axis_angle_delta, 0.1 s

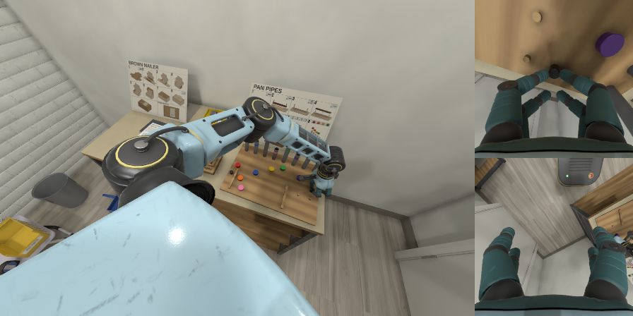R 365 -264 406, 0 0 -100, 0 100 0, 112, tips 19 -66 131, 19 66 131, -19 66 131, -19 -66 131. L 564 89 31, 14 -11 -98, 60 80 0, 14, tips 19 15 129, 19 -15 129, -19 -12 128, -19 12 128. Base. Head 52 53. Camera 99 58 664, 37 48 -80, 79 -61 0

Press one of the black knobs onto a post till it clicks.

right position: 0.0 0.0 0.0
left position: 0.0 0.0 0.0; gripper: 2.3; thumb: 0.0 0.4 0.1; index: 0.0 -0.6 0.2; middle: 0.0 -0.1 0.3; ring: 0.0 0.1 0.3
base: 0.0 0.0 0.0
head: -0.1 0.0
